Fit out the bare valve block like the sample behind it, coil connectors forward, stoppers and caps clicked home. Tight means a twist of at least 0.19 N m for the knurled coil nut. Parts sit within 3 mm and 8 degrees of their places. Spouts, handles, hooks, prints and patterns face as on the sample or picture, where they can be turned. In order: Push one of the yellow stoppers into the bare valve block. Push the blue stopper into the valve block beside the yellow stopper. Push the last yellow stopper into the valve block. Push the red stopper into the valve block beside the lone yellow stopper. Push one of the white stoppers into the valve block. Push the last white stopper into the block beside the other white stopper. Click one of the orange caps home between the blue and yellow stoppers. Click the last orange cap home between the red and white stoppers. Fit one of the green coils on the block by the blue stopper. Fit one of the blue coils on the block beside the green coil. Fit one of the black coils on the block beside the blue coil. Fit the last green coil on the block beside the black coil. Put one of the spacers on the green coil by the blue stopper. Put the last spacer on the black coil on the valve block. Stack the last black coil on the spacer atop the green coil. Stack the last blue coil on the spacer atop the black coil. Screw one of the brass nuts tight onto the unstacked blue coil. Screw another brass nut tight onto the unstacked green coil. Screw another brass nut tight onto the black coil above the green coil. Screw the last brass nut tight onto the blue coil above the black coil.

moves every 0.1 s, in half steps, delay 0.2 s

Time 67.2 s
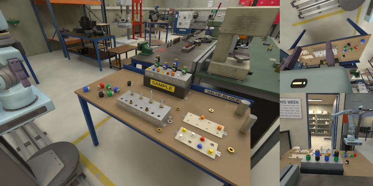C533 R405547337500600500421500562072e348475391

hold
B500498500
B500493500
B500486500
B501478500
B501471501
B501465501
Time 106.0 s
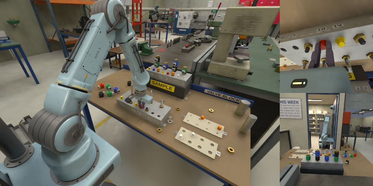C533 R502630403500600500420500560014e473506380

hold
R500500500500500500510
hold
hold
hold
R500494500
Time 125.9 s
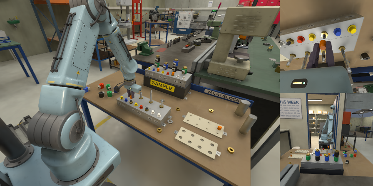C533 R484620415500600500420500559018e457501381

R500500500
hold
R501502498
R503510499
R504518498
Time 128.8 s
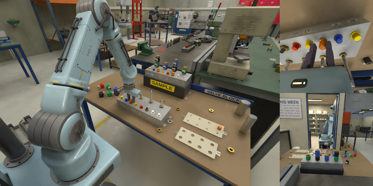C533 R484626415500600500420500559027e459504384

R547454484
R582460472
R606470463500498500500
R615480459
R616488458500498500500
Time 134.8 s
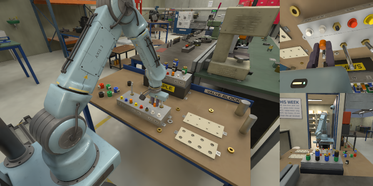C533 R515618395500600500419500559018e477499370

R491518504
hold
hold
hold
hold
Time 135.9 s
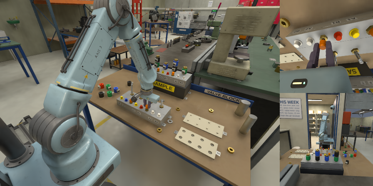C533 R510625397499600500420500559018e479503374

hold
hold
hold
R500508500
R500498500
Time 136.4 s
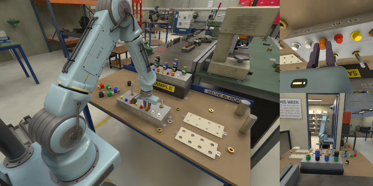C533 R510627397500600500420500559018e479504374

R500496500
hold
hold
R500500500
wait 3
R500500500500500500510
R500500500500500500509
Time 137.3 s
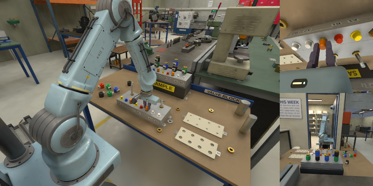C533 R510627397500600500419500559018e479503374

hold
hold
R500494500
R498476503
R491458507500496500500
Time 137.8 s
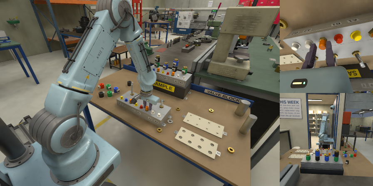C533 R510627397500600500419500559027e479503374

R482442515500484500500
R466436526500466500500
R447440543500442500500
R429450556500424500519
R422460561500416500500
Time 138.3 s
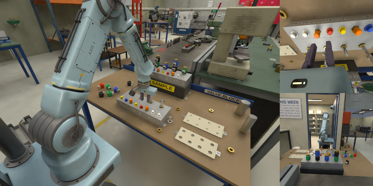C533 R504613401500600500410500544027e472496369

R422466561500416500500
R425476560500418500500
R425486560500418500500
R423496559500418500500
R422506561502418501500
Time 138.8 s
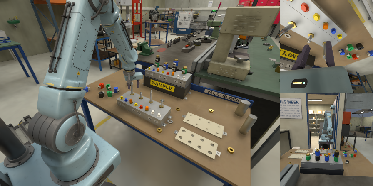C533 R482604419500600500408500460046e462492368

R424520562502418501500
R425534560500416500500
R423550559500418500500e487546557
R425562560502420501500e485556563
R425570560502420501500
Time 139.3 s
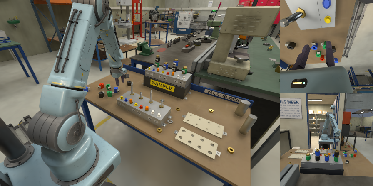C533 R461610436500600500463500407046e459500380

R432570552500426500500
R440568546500436500500
R455560536502452501500
R477546519502474501500
R491528507502490501500
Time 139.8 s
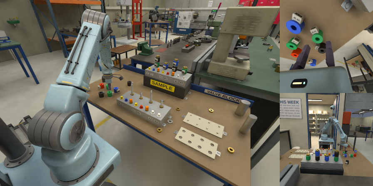C533 R445627448500600499523499403046e456515393

R499512502
hold
hold
R504514500
R506526501
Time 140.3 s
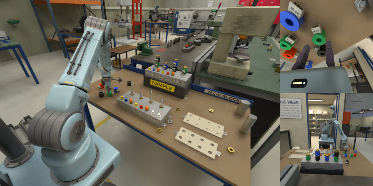C533 R443632450500600500531500405046e456520397

R505530503
R501526503500498500460
R499516502500498500460
R500506500500500500460
R500498500501500498462
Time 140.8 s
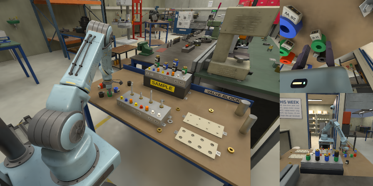C533 R444638451500600500531500405043e456524400

hold
R498498499500500500500
R501496498
R503482499500504500500
R504462500500510500500
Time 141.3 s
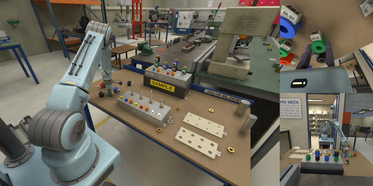C533 R443639450500600500531500405037e456525400

R518440497500534500500
R535422493500562500500
R546418490500578500500
R546420490500584500500
R546424490500586500500
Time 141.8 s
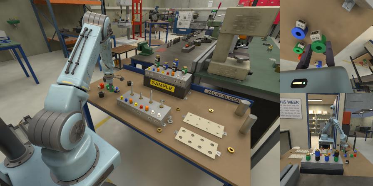C533 R449624449500600500498500400037e456516394

R546424490500586500500
R547424491500586500500
R547426491500586500500
R547428491497586501500
R547432491497584501500
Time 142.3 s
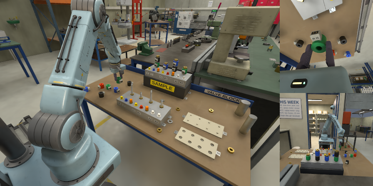C533 R463602446500600501420500440037e454501382

R547444491500584500500
R546458490500586500500e485488486
R545484492500582500500
R545506492498580499500
R541528490498574499500
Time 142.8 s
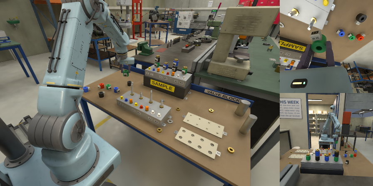C533 R474589444499600500400499508037e452497377

R533540492500562500500
R521540496500540500500
R513530498500518500500
R504516498499506497500
R501504498
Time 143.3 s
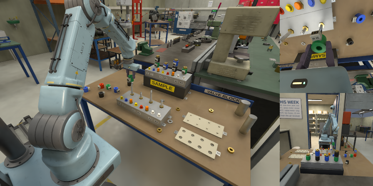C533 R483598442500600500419500559037e452501382

R498500499500500500500
hold
R500498500
hold
hold
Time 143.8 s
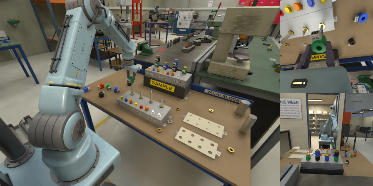C533 R483599442500600500420500560037e452501382

R502508501
R503520499
R503536499
R503546499
R500556500
R500564500
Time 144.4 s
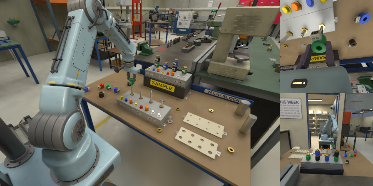C533 R483604442500600500420500559037e453505385

R500564500
R500558500
R500540500
R500524500
R500508500
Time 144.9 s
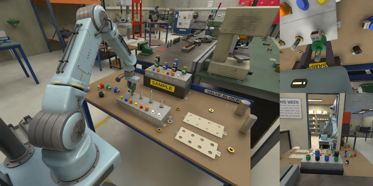C533 R483621442500600500420500559037e456512391

hold
hold
R500500500500500500510
R500500500500500500509
hold
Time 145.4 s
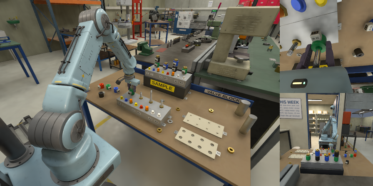C533 R483623442500600500420500559038e456513392

hold
R500498500
R499482502
R495460504
R490430506500492500500
R485408510500482500500
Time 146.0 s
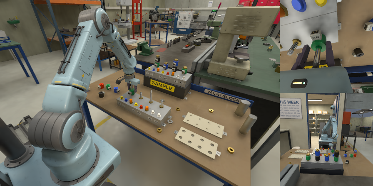C533 R483620442500600500420500559046e455511390

R473416519500466500500
R460438528500448500500
R448480536500432500500
R440516541500420500500
R433550546500412500500e492538537
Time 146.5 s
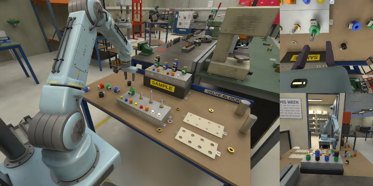C533 R476601447500600500405500532046e452504384

R433566546500412500500
R430578547500410500500
R433580546500414500500
R438580542502420501500
R447576534502432501500
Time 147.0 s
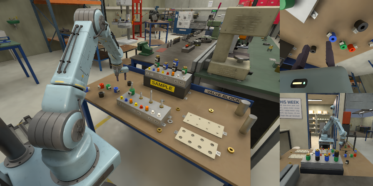C533 R458616459500600499412500452046e451518396

R469560521502458501500
R487542511500482500500
R496520502
hold
hold
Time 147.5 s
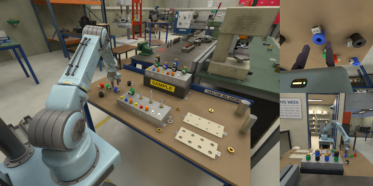C533 R449631466500600499440499420046e450529403

hold
R504514500502500501500
R507528500502498501500
R506534501500498500500
R502526504500500500460
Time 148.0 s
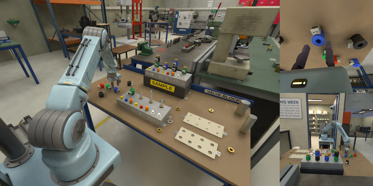C533 R449633466500600500440500420046e450530403

R502514501501500498460
R501506498501500498460
R500500500500500500462
hold
hold
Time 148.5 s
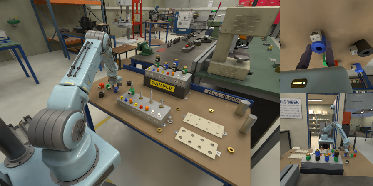C533 R450639466500600500441500419038e451534405

R500498500
R500486500
R504468498500504500500
R520442486500518500500
R537422473500534500500
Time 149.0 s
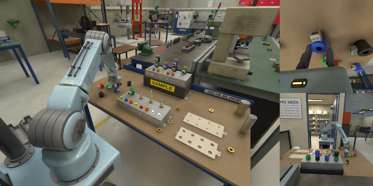C533 R450638466500600500441500419037e451533405

R552408464500544500500
R557408459500552500500
R561408457498556499500
R562410455498556499500
R568416452500560500500
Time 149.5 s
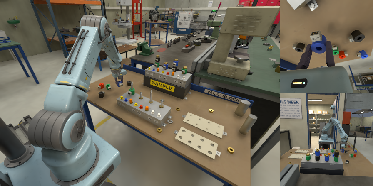C533 R460618459500600500418500443037e454516395

R574426446500566500500
R580450443500572500500
R585474439498578499500
R589502437497580501500
R583526443499574502500e518500497
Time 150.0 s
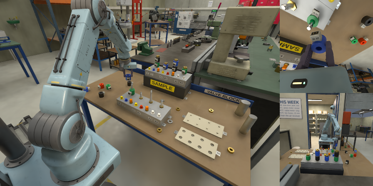C533 R481597443500600501400500507037e458500379

R567546454500560500500
R548554466499542497500
R526548480498524499500
R509532493500508500500
R500514500
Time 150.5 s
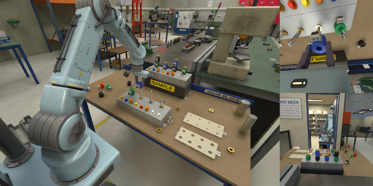C533 R499607430500600500419500558037e463503381

hold
R500500500
hold
hold
R501506498
R500516496500498500500
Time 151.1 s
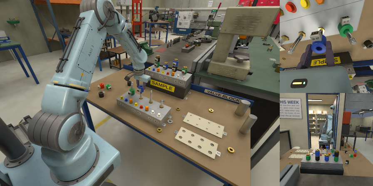C533 R499610430500600500420500559037e463504382

R499528497
R500534500
R500542500
R500544500
R500532500
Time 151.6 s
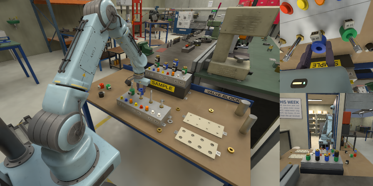C533 R499618430500600500419500559037e466508385

R500518500
R500506500
R500502500
hold
hold
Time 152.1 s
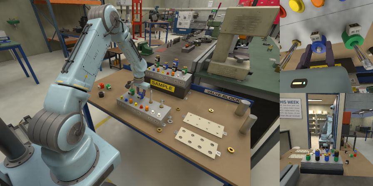C533 R499623430500600500419500559037e467511387

R500502500500498500510
R500502500500498500509
hold
hold
R498490499
R496474502
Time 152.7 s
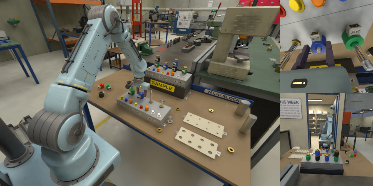C533 R499623430500600500419500558046e467511387

R493458512500490500500
R489450526497472501500
R485450545495450501500
R478454564495428501500
R478468573495416501500
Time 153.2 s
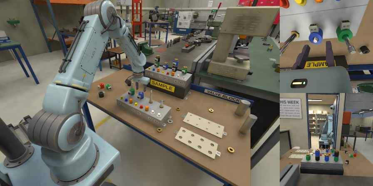C533 R497614433500600499411500546046e465507385

R476486574493412500500
R476504574493412500500
R476516574494412499500
R478524576495412497500
R477530577496412495500
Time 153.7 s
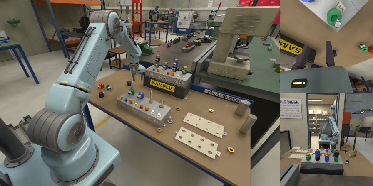C533 R491610455503600492408500461046e467518393

R477534577496412495500
R477540577497412493500
R478542576497412493500
R477542577500410493500
R478544576501416494500
